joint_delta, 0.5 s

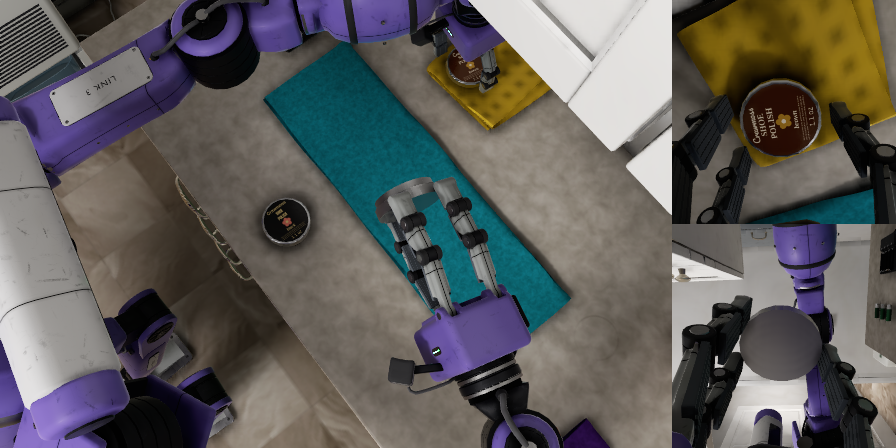R joints 151 120 -108 116 7 50 -158, 514 -192 317, 26 97 0, -25 7 -97, 66. L joints 128 27 -72 29 86 -87 22, 827 -3 48, 16 -5 -99, -15 -99 2, 81. Torso joints 316. Camera 326 -295 986, 17 21 -96, 79 -61 1

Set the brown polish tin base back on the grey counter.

R499500498500501500497487 L492612572656620462576511 T501
